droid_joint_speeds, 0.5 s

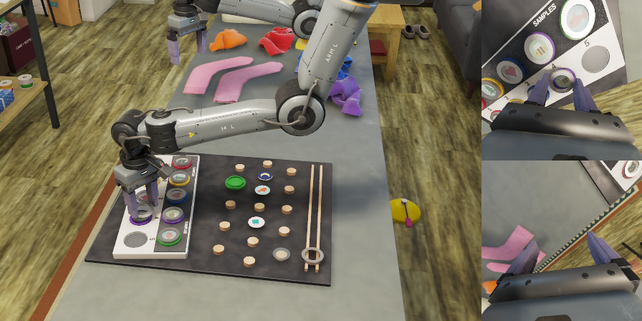R joints 15 4 -16 99 19 -114 32, 491 -188 238, 0 0 -100, 57 82 0, 94. L joints 13 3 8 71 -18 -85 -28, 500 301 62, -1 0 -100, 60 80 0, 47. Torso joints 713. Base. Camera 120 1257 859, 13 -82 -56, -99 -15 -1

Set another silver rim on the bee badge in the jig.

[0.00, 0.00, 0.00, 0.00, 0.00, 0.00, 0.00, 0.00, 0.07, 0.02, -0.04, -0.15, 0.02, 0.09, 0.00, 0.60, 0.000, 0.000, 0.000, 0.000]
